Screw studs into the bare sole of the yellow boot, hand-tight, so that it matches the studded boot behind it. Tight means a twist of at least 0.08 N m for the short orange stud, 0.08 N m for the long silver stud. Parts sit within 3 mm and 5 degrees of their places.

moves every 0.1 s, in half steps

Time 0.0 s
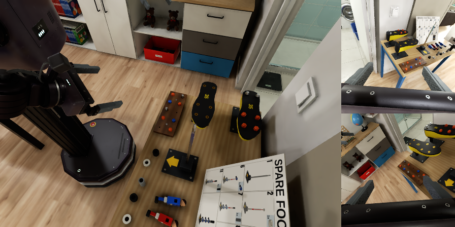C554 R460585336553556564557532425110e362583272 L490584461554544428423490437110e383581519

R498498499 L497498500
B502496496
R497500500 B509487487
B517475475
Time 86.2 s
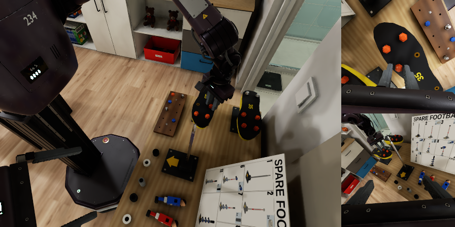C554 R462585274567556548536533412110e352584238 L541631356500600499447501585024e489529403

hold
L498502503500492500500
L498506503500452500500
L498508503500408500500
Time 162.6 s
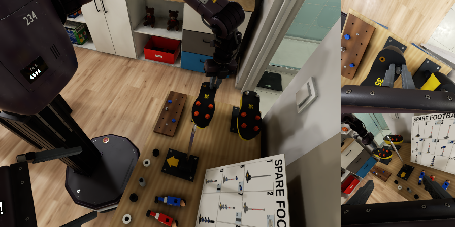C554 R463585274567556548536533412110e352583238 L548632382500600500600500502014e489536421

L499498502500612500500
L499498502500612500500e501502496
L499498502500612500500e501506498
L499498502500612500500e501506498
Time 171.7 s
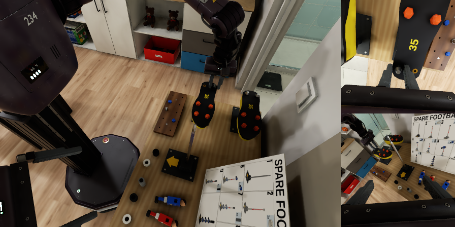C554 R463585274567556548536532412110e352584238 L548632382500600500400500508024e489537422

L496500502500386500500
L497498500500386500500
L498498503500388500500
L499500502500388500500e501508498
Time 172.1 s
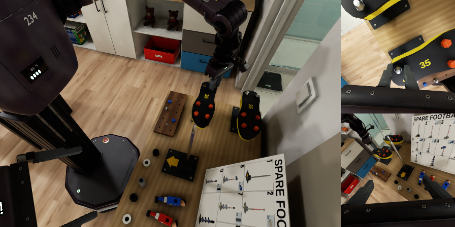C554 R463585274567556548536533412110e352584238 L548632382500600500430500429024e489542423

L497500500500388500500e502502494
L497498500500388500500e501498496
L496500502500386500500e501498496
L499498502500386500500e502502494
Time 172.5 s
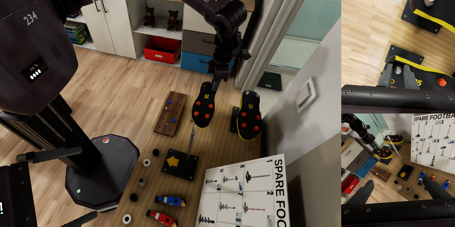C554 R463585274567556548536532412110e352584238 L548632382500600500509500400024e489542423

L499498502500388500500e502502494
L497498500500388500500e502502494
L497498500500386500500e501500496
L498500503500386500500e501500496
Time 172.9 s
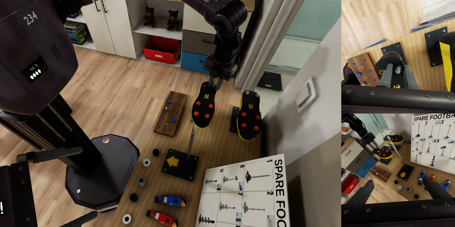C554 R463585274567556548536533412110e351584238 L548632382500600500583500444024e489542423

L499498502500388500500e502504494
L497498500500388500500e502502494
L497500500500388500500e501500496
L499500502499388502500e501502496
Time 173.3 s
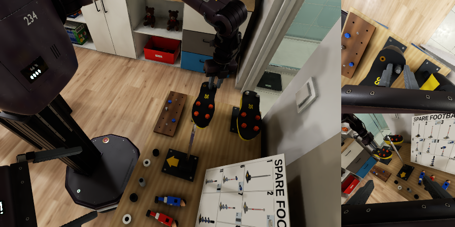C554 R463585274567556548536532412110e352584238 L548632382500600500596500526024e489542423

L498498503499386502500e502502494
L496498502500386500500e502500494
L497500500500388500500e502502494
L499500502500394500485e502502494
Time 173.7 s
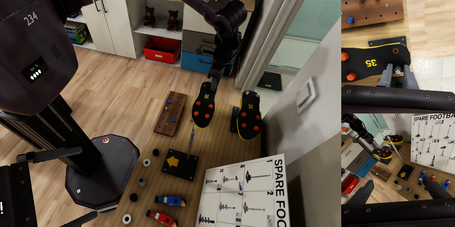C554 R463585274567556548536533412110e352584238 L548632382500600500542500591024e489542423

L499498502500436500500
L497498500500478500500
hold
hold
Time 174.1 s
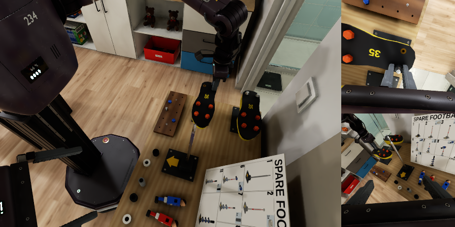C554 R463585274567556548536532412110e352584238 L548632382500600500513500599015e489542423

hold
L497498500500510500500
L497498500498550499494
L497498500498592499500
